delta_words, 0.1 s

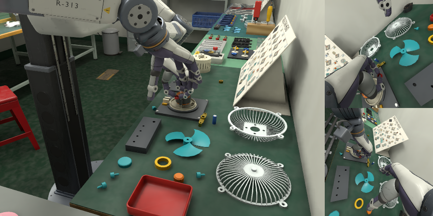R 18 266 586, 0 100 -1, 74 0 67, 96, tips 15 -12 123, 21 106 124, 4 106 125, -13 107 122, -28 104 102. L 49 380 762, 0 100 -1, -93 0 37, 3, tips 18 -33 106, 18 -58 108, 6 -44 67, -10 -41 59, -21 -41 54. Base. Camera 459, 0 48 88, 100 0 0

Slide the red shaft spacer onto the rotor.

R right 0 L right 12 up 39 away 32 cw 6 close 2t500498499i500503499m500500501r500500501l501500501 B500500500
